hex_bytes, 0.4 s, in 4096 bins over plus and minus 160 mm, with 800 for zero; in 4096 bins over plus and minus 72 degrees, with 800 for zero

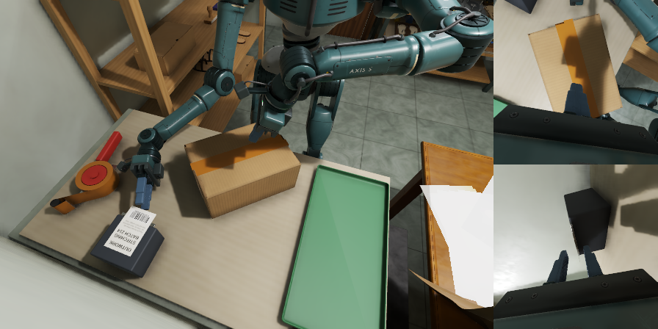R -285 591 303, 9 8 -99, -1 100 8, 30. L 14 461 420, -37 93 4, 10 0 99, 0. Base. Camera 682, -1 81 59, 100 1 0

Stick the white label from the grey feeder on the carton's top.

7FB7FE8D0800800800BA7800800800800800800FDD800800800
